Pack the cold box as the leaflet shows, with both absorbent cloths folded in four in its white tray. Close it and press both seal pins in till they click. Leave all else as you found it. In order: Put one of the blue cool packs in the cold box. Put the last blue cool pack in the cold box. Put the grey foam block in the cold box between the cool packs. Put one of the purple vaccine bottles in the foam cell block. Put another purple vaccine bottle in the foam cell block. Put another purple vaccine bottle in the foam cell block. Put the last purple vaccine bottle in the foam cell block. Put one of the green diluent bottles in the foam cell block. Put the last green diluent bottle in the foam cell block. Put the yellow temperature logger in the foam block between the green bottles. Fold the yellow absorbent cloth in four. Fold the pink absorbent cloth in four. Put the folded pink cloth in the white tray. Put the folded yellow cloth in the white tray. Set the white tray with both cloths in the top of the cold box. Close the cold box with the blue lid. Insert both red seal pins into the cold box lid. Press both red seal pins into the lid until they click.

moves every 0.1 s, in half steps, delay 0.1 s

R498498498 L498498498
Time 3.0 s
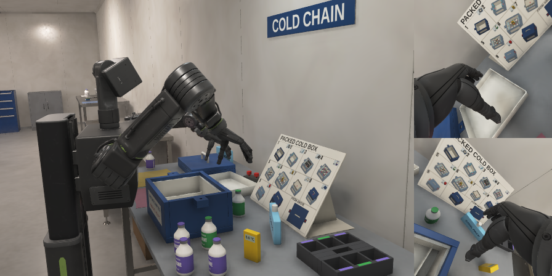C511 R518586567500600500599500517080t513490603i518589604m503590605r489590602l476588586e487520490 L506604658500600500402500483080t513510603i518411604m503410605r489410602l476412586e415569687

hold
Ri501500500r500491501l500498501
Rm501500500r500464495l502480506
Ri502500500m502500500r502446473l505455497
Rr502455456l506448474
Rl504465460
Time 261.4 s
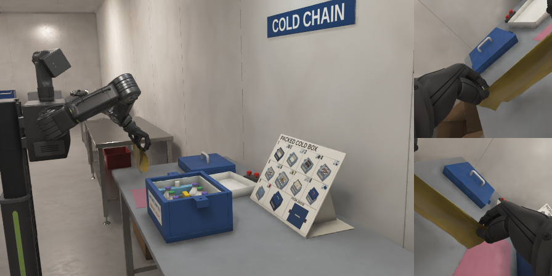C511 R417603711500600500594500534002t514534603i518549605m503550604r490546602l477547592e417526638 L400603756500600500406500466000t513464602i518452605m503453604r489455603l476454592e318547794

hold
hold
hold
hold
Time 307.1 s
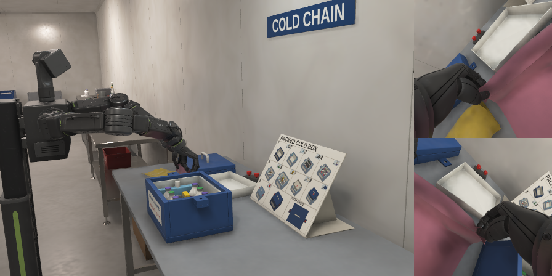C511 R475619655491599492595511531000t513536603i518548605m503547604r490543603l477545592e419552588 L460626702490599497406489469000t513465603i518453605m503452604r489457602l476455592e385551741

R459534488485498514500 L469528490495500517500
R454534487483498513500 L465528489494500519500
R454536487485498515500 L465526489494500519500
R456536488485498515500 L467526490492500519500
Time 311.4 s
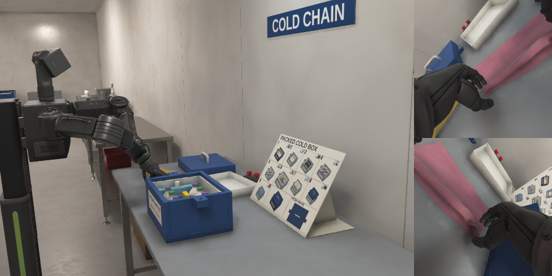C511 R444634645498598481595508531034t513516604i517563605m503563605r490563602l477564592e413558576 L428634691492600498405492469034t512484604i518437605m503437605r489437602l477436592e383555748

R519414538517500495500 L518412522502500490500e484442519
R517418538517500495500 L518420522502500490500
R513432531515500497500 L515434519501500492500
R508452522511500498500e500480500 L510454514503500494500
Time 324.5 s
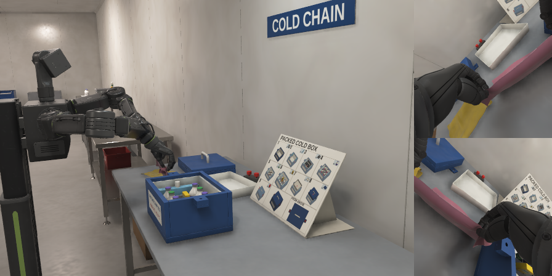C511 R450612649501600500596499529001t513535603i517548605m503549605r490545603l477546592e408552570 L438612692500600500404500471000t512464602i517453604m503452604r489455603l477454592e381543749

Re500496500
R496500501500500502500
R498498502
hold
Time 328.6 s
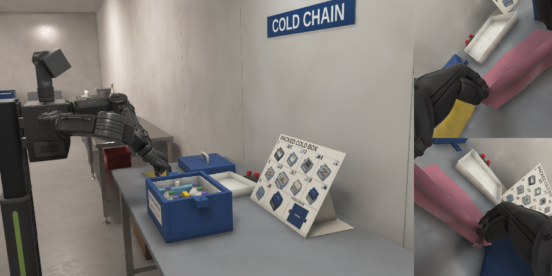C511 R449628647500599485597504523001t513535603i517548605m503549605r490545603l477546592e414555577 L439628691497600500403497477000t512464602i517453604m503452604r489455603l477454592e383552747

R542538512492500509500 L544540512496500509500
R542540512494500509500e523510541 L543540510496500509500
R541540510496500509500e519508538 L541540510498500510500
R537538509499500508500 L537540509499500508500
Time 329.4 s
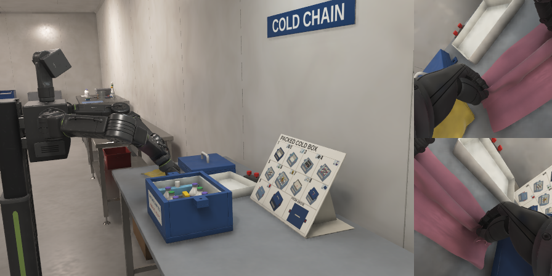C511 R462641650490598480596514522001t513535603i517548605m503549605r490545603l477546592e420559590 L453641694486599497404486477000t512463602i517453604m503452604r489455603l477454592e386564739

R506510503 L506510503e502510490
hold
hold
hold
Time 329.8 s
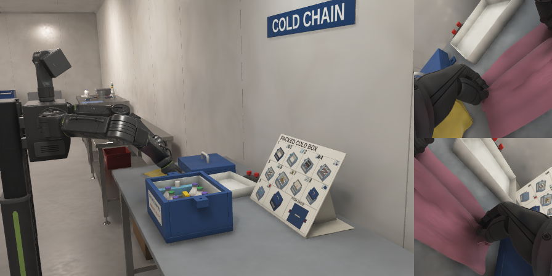C511 R463643651491598480596514522001t513535603i517548605m503549605r490545603l477546592e421560591 L454643694487599497404486477000t512464602i517453604m503452604r489455603l477454592e386565738

hold
R498496502 L498496502i500504499
R498494502t500503499i500497499m500499500r500501500l500502500 L498494502t501499500i500502500m500499501r500498500l500498500
R498492502500500498500t500493501i500505500m500505500r500508500l500506500 L498490502500500498500t501510502i500494501m500493501r500492500l500492500
R496488499501500496500t499482502i500514501m500513501r500515500l500514500 L496488499501500496500t501519503i500486501m500486502r500484500l500486500
R496486499501500494500t499480501i500515500m500513500l500516500 L496486499501500494500t500520502i500485500r500487500l500485500
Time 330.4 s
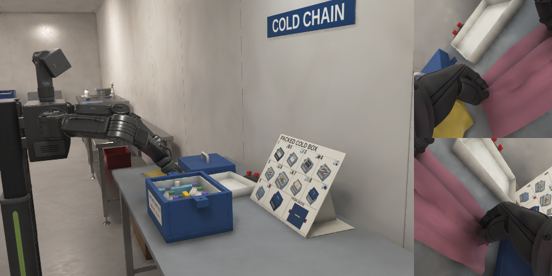C511 R463642651491598480597513523005t513533603i518550605m503551605r490548603l477549592e421560591 L454642694487599497404487477005t513467603i517450605m503449605r489450602l477449592e386564738

R496482499501500494500t499495501i500502500m500500501r500503500l500504500 L496482501501500494500t500505501i500498500m500500501r500498500l500497500
R494472499501500492500t500497500i500501500m500500499r500503500l500504499 L494472501501500492500t500503500i500499500m500500499r500498500l500497499
R492462500502500488500t500495500i500505500m500505500r500507500l500507499 L492462500504500489500t500506500i500495500m500495499r500493500l500493500
R490452500503500486500t500492500r500509500 L490454500505500487500m500492499
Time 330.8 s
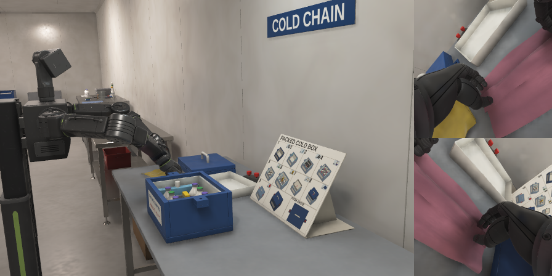C511 R463639650495598481597509523024t512521605i518558605m503558605r490558603l477560592e420559589 L454639694491600498403491477025t513480605i517442605m503442605r489442603l477440592e386562740

R490450500503500486500i500506500 L490450500503500486500l500494500
R492456499502500488500l500502500 L490454498502500488500
R492466499501500492500 L492464499501500492500i500499500
R496478501 L496478501
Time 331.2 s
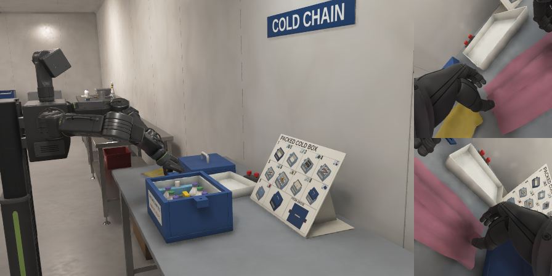C511 R462631650503598483597501523039t512513605i518565605m503565605r490566603l477568591e418556586 L452631694499600500403499477039t513487605i517435605m503435605r489434603l477433592e385558743

R496488501500500498500 L498490502500500498500
L498496502
hold
hold
R498504500500498498500t500506500i500495500m500495500r500494499l500494500 L494504501500498498500t500495500i500505500m500505500r500506500l500504500
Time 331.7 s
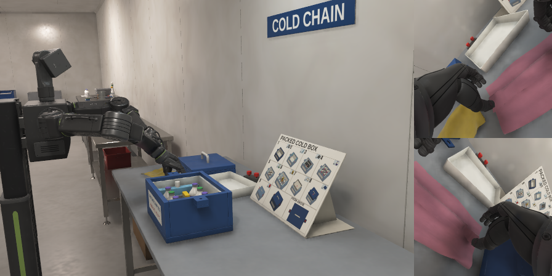C511 R461629650504599483597500523039t512513605i518565605m503565605r490566603l477568591e418556585 L452630694500600500403500477040t513487605i517435605m503435605r489434603l477433592e385556743

R496512497501498496500 L491512502501498496500
R495522495501498494500i500495500m500495500l500494500 L485522503501498494500t500495500l500505500e500506500
R493530493501496492500t500502500m500498500r500497500l500496500e498512500 L483530505501496492500t500499500i501500500m500499500r500503499l500504500e500514500
R493536493501496492500t501505499i500498500m500498500 L481536505501496492500t500495499i500502500m500501500e497530506
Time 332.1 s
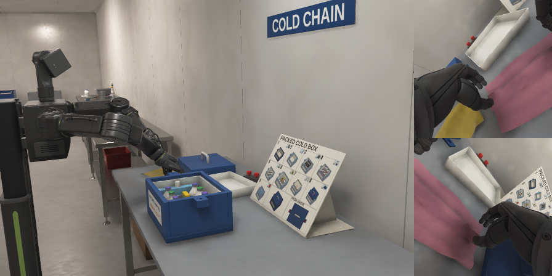C511 R461632650506598484597498524029t512519605i518560605m503560605r490560602l476561592e418557584 L451632694502600501403502476030t513483605i517439605m503439605r489440603l477437592e385557743

R492538490501496492500t500502500i500498500m500498500 L481538505501496492500t500498500m500502500e494544511
R493534493t500504499 L485536505501496494500t500497500i500502500m500501500e494544509
R495532495503498496500t501508498i500495499m500497499 L489532504t501492498i500504499m500502499
R496530497t500499500i500499500m500499500 L493530503t500499500i500501500m500500501
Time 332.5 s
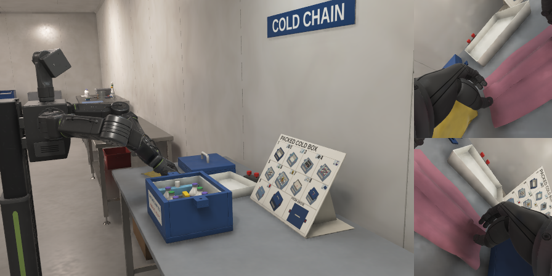C511 R461638648510598485596494526023t513522604i518558605m503558605r490559602l476559592e417559584 L449638695506600502404506474026t513480604i518441605m503440605r489441602l476439592e384562745

R498526500t500498501 L496528501t500501500m500501500
R498522502 L496524501
R498516502 L496518501m500501500
R498508502 L498510502
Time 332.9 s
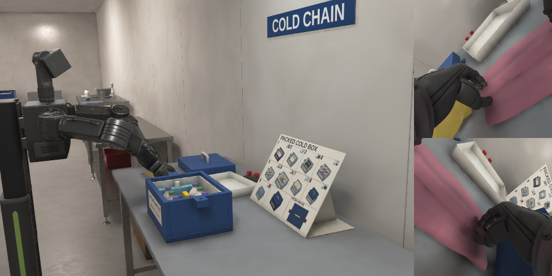C511 R461643648511598485596493526023t513521605i518557605m503557605r490559602l476559592e417562584 L449643695506600502404507474025t513479604i518442605m503441605r489441602l476439592e384566744

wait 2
Lt500501500
R498500502
hold
Lt500501501
hold
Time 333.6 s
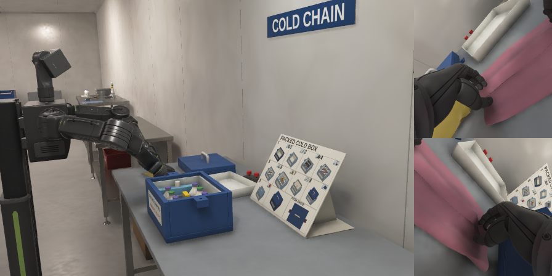C511 R461644648511598486596493526023t513521605i518557605m503558605r490559602l476559592e418563584 L449644695506600502404507474025t513480604i518442605m503442605r489441602l476439592e384567744

Rt500502500i500498500m500498500r500495500l500496500 Lt500496500i500504500m500505500r500504500l500505500
Rt501507498m500498499r500493500l500494500 Lt500498500i500501500m500501500r500506500l500506500
Rt501512497i500494499m500497499 Lt501492498i500504499m500502499r500506500l500506500
Rt501516496i500493498m500496499 Lt501486496i500506498m500503498r500505500l501504500
Rt501511497l501498500 Lt501485496i500507498m500504499
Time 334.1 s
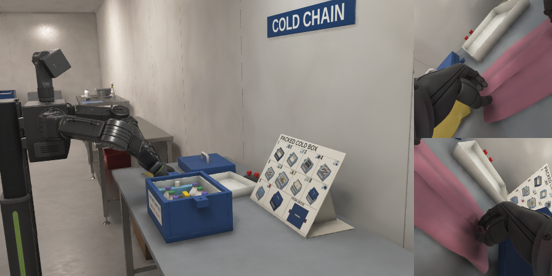C511 R461644648511598486596493526012t513529603i518554605m503555605r490552602l476554592e418563585 L449644695506600502404506474018t513475604i517445605m503444605r489447602l476445592e384567744

Rt500507498i500496499m500497500r500498500
Rt500503499i500497500m500497500r500497500l500497500 Li500503500m500502500r500501500l500502500
Rt500501500i500498500m500498500 Lt500497499i500503500m500503500r500502500l500502500
Rt500498501i500499500r500498500l500497500 Ll500502500
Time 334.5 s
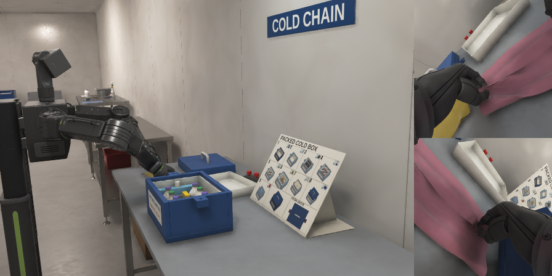C511 R461644648511598486596493526000t514537601i518549604m503551604r490550602l477552592e418563585 L449644695506600502404507474003t514464601i518450604m503447604r489449602l477448592e384567744

Rt500497502r500498500 Lt500499500r500502500l500502500
Rt500495502i500501500 Lt500501501i500501500r500502500l500502500
Rt500500501i500499500m500499500l500499500 Lt500499500i500502500m500502500l500502500
Rt500505499i500497500m500498500r500499500l500499500 Lt500497500i500503500r500502500
Rt500506498 Lt500496499m500502500l500501500
Rt500505498i500497499m500498499r500498500l500498500 Li500503499m500503499r500502500l500502500
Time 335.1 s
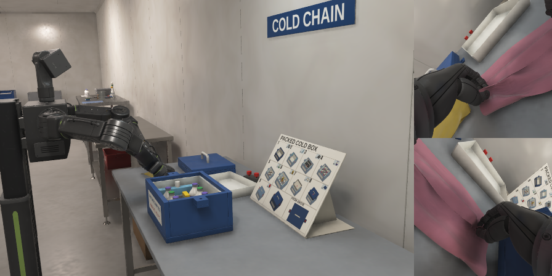C511 R461644648511598486596493526001t513535603i518548604m503550604r490547602l477549592e418563584 L449644695506600502404507474002t514465602i518451604m503449605r489452602l477451592e384567744

Rt500505498i500496499m500497499r500498500 Lt500495498i500504498r500502500
Rl500498500 Lm500503499l500502500
Li500504499
Rm500499500
Rr500499500
R498496500 L498498502
R498494500m500498500 L498496502
R498492502 L498492502m500503499
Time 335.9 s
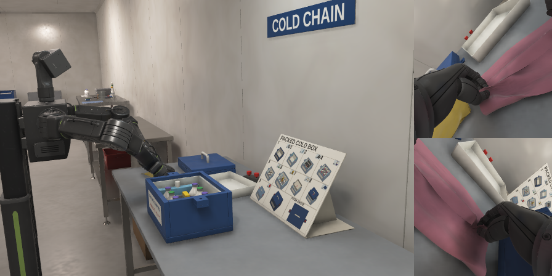C511 R461644648511598486596493526000t513537602i518548604m503548604r490545602l477546592e418563584 L449644695506600502404507474001t514465602i518452605m503450605r489455602l477453592e384567744

R498488502i499496499 L498488502
R500482502498500502500t501505498l500499500 L500480502500500502500
R502474502497500504500 L502474502499500504500
R506468503497500506500r500499500 L506466503499500506500
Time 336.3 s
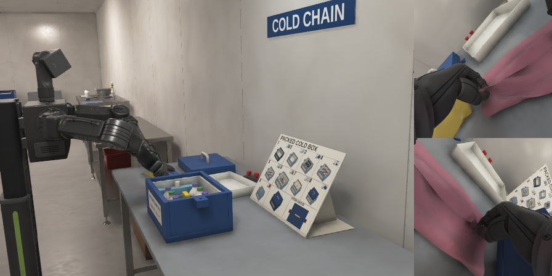C511 R461642648511598485596494526000t513537602i517547605m503547605r490544602l477546592e417562584 L449642695506600502404506474001t514465602i518452605m503451604r489455602l477453592e384566744

R507464503499500508500 L507464503499500508500
R512464502498500510500 L511464504498500510500i499504499r500501500
R516464503498500510500 L515466505496500509500e503474494
R524470502496500511500 L523470506496500511500e504482491
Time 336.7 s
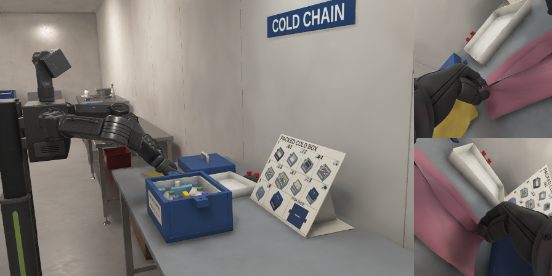C511 R462637648506599484596498526000t513537602i517547605m503547605r490543602l477545592e417559584 L450637695502600501404502474001t514465602i518452605m503451604r489455602l477453592e384563745

R530474504496500511500 L527476509496500511500t500494498l500501500e504490489
R528482503496500509500 L525482509496500509500e507498485
R522486502499500508500 L521486508497500507500i500505498
R512490502 L511490504
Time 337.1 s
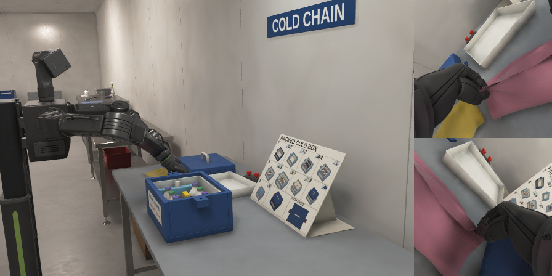C511 R467633649500598482596505526000t513537602i517547605m503547605r490543602l477545592e418556586 L454633696495600499404495474001t514465602i517452605m503451604r489456602l477454592e385561743

R504494501
hold
hold
hold
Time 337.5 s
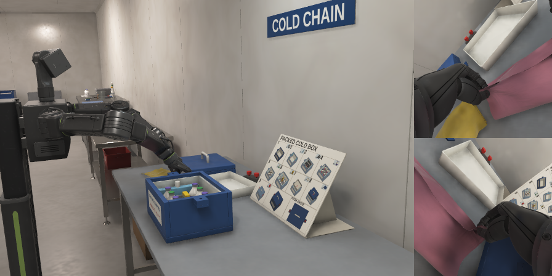C511 R468632649498598482596507526000t513537602i517547605m503547605r490543602l477545592e419555587 L456632697493600498404493474000t514465602i517452605m503451604r489456602l477454592e385560742

R496500501 L490500498
R492502500 L482502497
R488504500 L469504492
R484504499 L458506488
R482504499 L452508485
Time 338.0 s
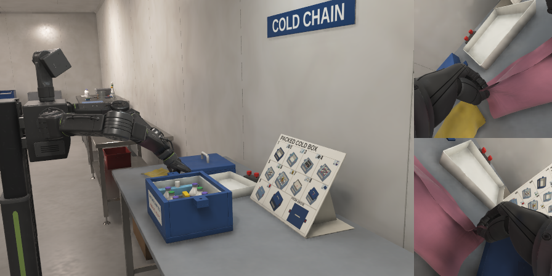C511 R468632649498598482596507526000t513537602i517547605m503547605r490543602l477545592e419556586 L454632696493600498404493474000t514465602i517452605m503451604r489456602l477454592e385560743

R482506499 L448510484
R480506498 L448510484
R482506499 L450510484e499500504
R486506499e503498507 L458510486502500500500e500500500
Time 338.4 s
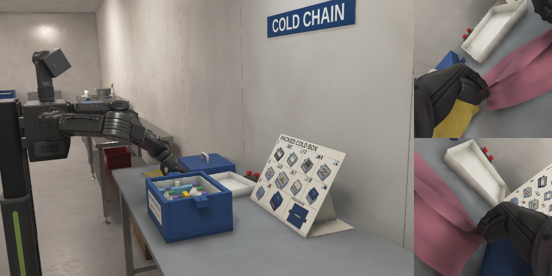C511 R465634648498598482596507526000t513537602i517547605m503547605r490543602l477545592e418556585 L446634693494600498404493474000t514465602i517452605m503451604r489456602l477454592e384561746

R492506500500500502500 L469512492502500498500e500502498
R500508502499500504500 L486518497503500496500e501508496
R507510503 L503522505501500492500
R514512503497500504500 L517524509501500492500
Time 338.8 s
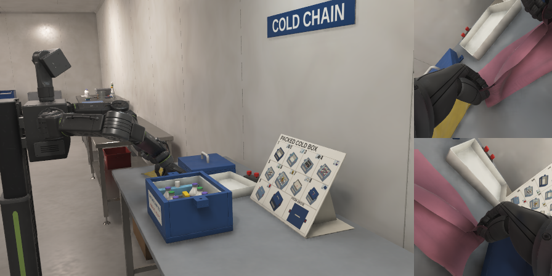C511 R464635648497598482596508526000t513537602i517547605m503547605r490543602l477545592e418556586 L441636692495600499404494474000t514465602i517452605m503451604r489456602l477454592e384561746

R516512503497500506500 L522522510501500492500
R516512503 L522522512501500494500
R514512503499500506500 L520518512
R512510502499500506500 L519514510
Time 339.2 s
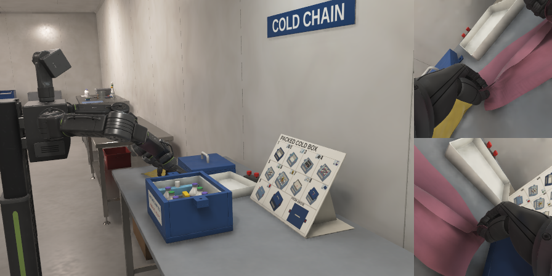C511 R466637648494598480596511526000t513537602i517547605m503547605r490543602l477545592e420557588 L444640693499600500404499473000t514465602i517452605m503451604r489456602l477454592e384564745

R507506503 L513510507500500498500
R504504503 L507506503
hold
hold
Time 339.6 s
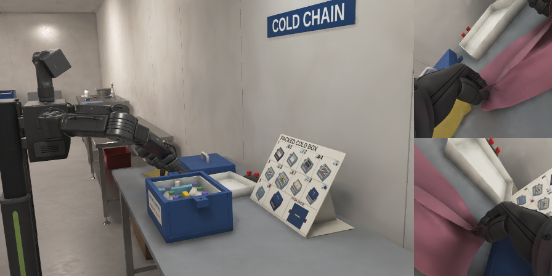C511 R468639649491598480596514526000t513537602i517547605m503547605r490543602l477545592e420557590 L447643694500600500404500474001t514465602i517452605m503451605r489456602l477454592e384566744

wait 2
L498498502t500495499i500504499r500499500l500499500
Lt500501500i500501500m501500500r500496501l500496500
L498494502t499511502i500492501m500493501r500488501l500488500
L496492501t499519502i500486501m500487501r500485500l500484500
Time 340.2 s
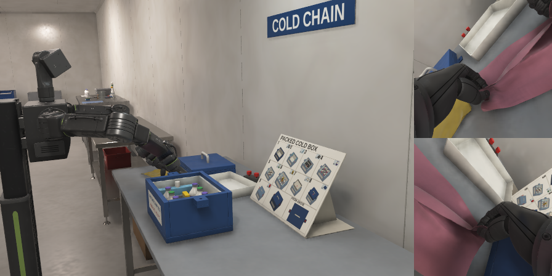C511 R468639649491598480596514526000t513537602i517547605m503547605r490543602l477545592e420558590 L447642694500600500404500474002t514465603i518452605m503451605r489453602l477452592e384566744

L496490501t499519501i500486500m500487500
L494486501t500503501i500499500m500501500r500499500l500499500
L492480499t500502500i500500499m500499500r500498500l500498500
L490472498t500503500i500497500m500497500r500495500l500495500
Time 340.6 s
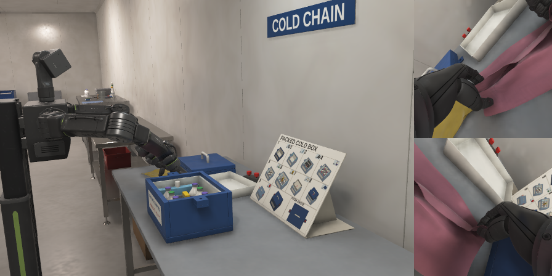C511 R468639649491598480596514526000t513537602i517547605m503547605r490543602l477545592e420558590 L447641694500600500404500474027t513481605i518441606m503441605r489442602l476440592e384565744

L488464498e502474502
L486458497
L486460497
L488468498
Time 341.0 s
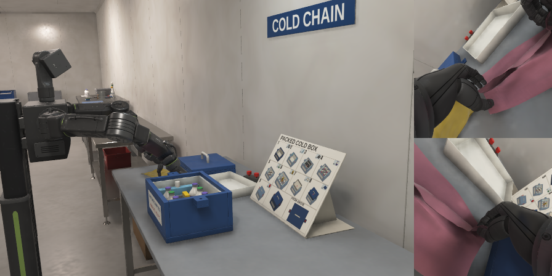C511 R468639649491598480596514526000t513537602i517547605m503547605r490543602l477545592e420558590 L445634693500600500404500473036t512485604i518436605m503436605r489436602l476434592e384560746

L492480499
hold
hold
hold
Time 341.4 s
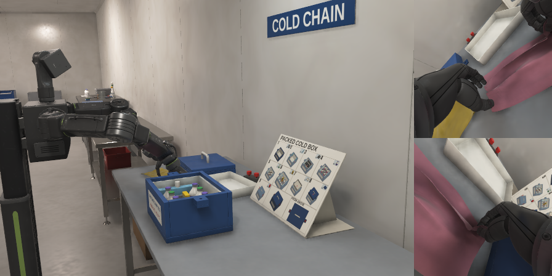C511 R468639649491598480596514526000t513537602i517547605m503547605r490543602l477545592e420558590 L445632693500600500404500474036t512485604i518436605m503436605r489436602l476434592e384558746

hold
L504500499t500496500i500504500m500504500r500504500l500502500
L513504498500502500500t500495500i500505500m500505500r500505500l500504500
L525510495500504500500t500498500i500503500m500502500l500504500
L534514492t501494499i500502499m500501499l500504500
L541516489500504498500t500499500i500501500m500502500l500501500
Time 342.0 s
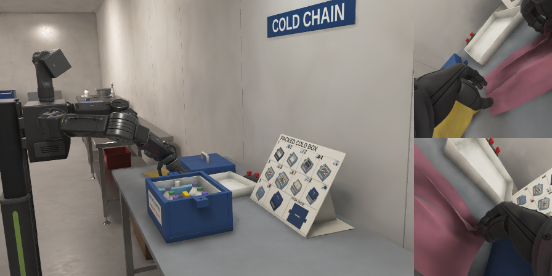C511 R468639649491598480596514526000t513537602i517547605m503547605r490543602l477545592e420558590 L447633693499600500403500474028t512481604i518440605m503440605r489440602l476437592e384559745

L541518489500506498500t500497500i500503500m500502500l501502500
L539518489500506498500t500493499i500505500m500503500
L536518491t500500501i500501500m500501500
L526520493498504498500t500502500i500499500
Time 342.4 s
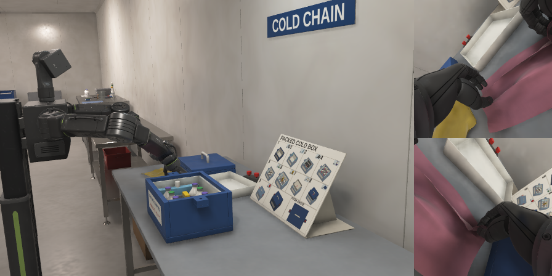C511 R468639649491598480596514526000t513537602i517547605m503547605r490543602l477545592e420558590 L454636691499600501403500477023t513478604i518443605m503442605r489441602l477440592e386563740

L515522497m500499500
L504526499t500502500e497530493
L500526502500500500500e497534493
L498522502
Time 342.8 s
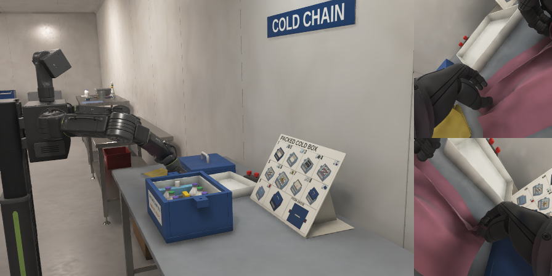C511 R468639649491598480596514526000t513537602i517547605m503547605r490543602l477545592e420558590 L458640690500600500402500479025t513480604i518442605m503442605r489441602l477440592e386568737

L498516502
hold
hold
L498500502
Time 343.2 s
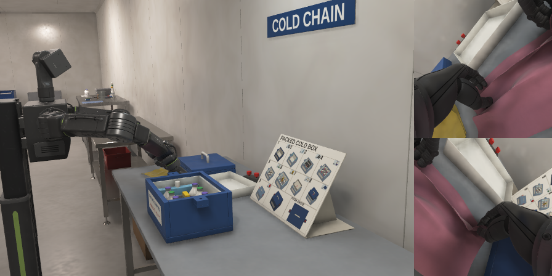C511 R468639649491598480596514526000t513537602i517547605m503547605r490543602l477545592e420558590 L458643690499600500402500479025t513480604i518442605m503442605r489441602l477440592e386570736

hold
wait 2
Lt500495500i500504500m500505500r500505500l500504500
Lt500495499i500502500m500501500
Lt500498500m500501500r500502500l500501500
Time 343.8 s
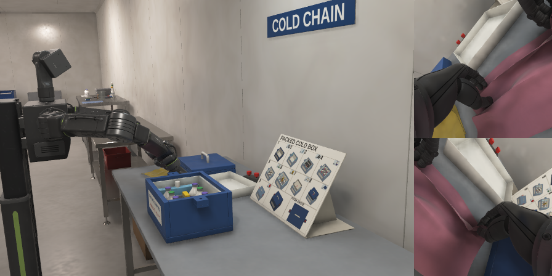C511 R468639649491598480596514526000t513537602i517547605m503547605r490543602l477545592e420558590 L458643690500600500402500479021t513478605i518444605m503444605r489443602l477442592e386570736

Lt500499500i500501500m500501500r500502500l500501500
Lt501494499i500504499m500502500r500501500
Lt500501500i500501500m500500501
Lt500495499i500503500m500501500r500502500l500503500
Lt500502501i500499501m500501500r501500500l500501500
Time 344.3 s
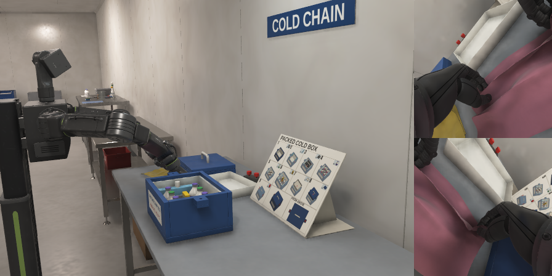C511 R468639649491598480596514526000t513537602i517547605m503547605r490543602l477545592e420558590 L458643690500600500402500479015t513473604i518447605m503445605r489447602l477445592e386570736

Lt500496499i500501499m500502499r500504500l500505500
Lt500502501i500499500m500501500r500499500l500499500
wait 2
Lt500498500i500502500m500503500r500504500l500505500
Lt500494500i500505500m500505500r500505500
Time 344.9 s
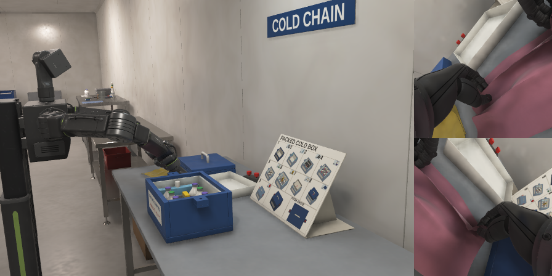C511 R468639649491598480596514526000t513537602i517547605m503547605r490543602l477545592e420558590 L458643690500600500402500479016t513474605i518446605m503446605r489446602l477445592e386570736

Lm500505500r500505500
Li500505500m500505500r500503500
Lt500496498i500502499m500502499r500505500l500504500
Lt501491497i500505499m500503499r500506500l500505500
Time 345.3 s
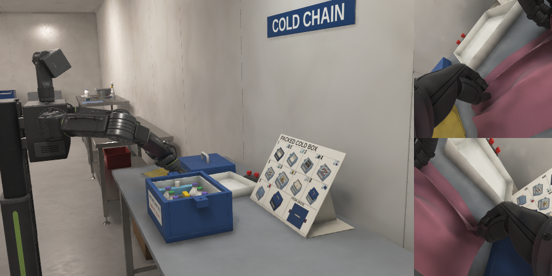C511 R468639649491598480596514526000t513537602i517547605m503547605r490543602l477545592e420558590 L458643690500600500402500479005t513469605i518451605m503451605r489451602l477450592e386570736

Lt501488496i500506498m500503499
Lm500503499
hold
Lt500494498r500501500l500501500
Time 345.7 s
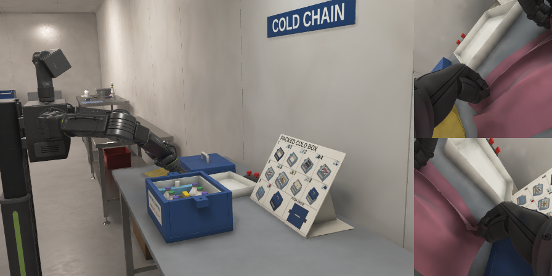C511 R468639649491598480596514526000t513537602i517547605m503547605r490543602l477545592e420558590 L458643690500600500402500479000t513464603i518453605m503454605r489457602l477455592e386570736

Lt500496499i499503499
Lt500498499m500500501
Lt499500500i500502500
L500496502t500501500l500501500
R500498500 L502494502500502502500i500501500e501508496
R502498500500502500500 L506488503499504506500r500501500e498510498
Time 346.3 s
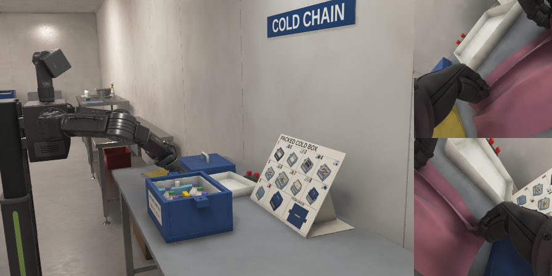C511 R468639649491598480596514526000t513537602i517547605m503547605r490543602l477545592e420558590 L458643690500600500402500479000t513465604i518453605m503454605r489458602l477456592e386570736

R502500500500506500500 L509486504498504510500e499512494
R504500503 L515486505498506512500t500500501e500512488
R506502503500506502500 L519488506498506512500e501514482
R507502503500506502500 L525490507498506512500e503518472
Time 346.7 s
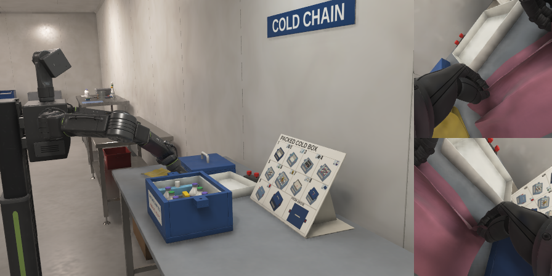C511 R469639649491598480596514524000t513537602i517547605m503547605r490543602l477545592e421558591 L460642690495600500402495481000t513465604i518453605m503454605r489459602l477457592e386572736

R508504501497508504500 L527496509498504512500i500501500r500501500l500501500
R510506502497508504500 L527500509498504512500
R510506502 L527502509498504512500m500501500
R509508504500504502500 L523504506l500501500e501520451
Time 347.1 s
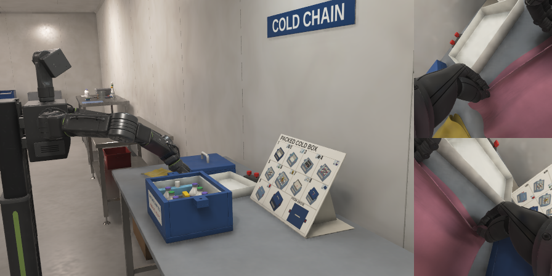C511 R471640649488597480597516520000t513537602i517547605m503547605r490543602l477545592e422558593 L464641691487599499402487484000t513466605i518454606m503454605r489460602l476457592e386574731

R507508503 L517508505499502506500i500501500e499522453
R506508501 L511510504t500499500r500501500
R504506501500502500500 L506508503i500502500
R502504502 L501506504l501501500
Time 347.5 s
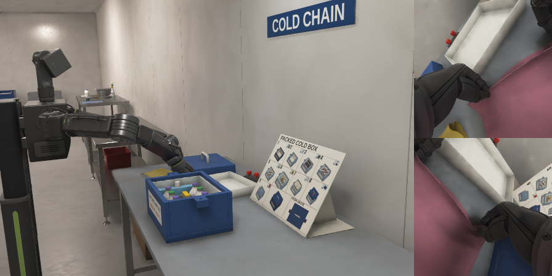C511 R473642649487597480597517518000t513537602i517547605m503547605r490543602l477545592e422559595 L468642692482598498403482486000t513466605i518454606m503455605r489460602l476458592e386577724

R500502502 Lt500498499
R498500502 Li500502499m500501500r500501500
hold
hold
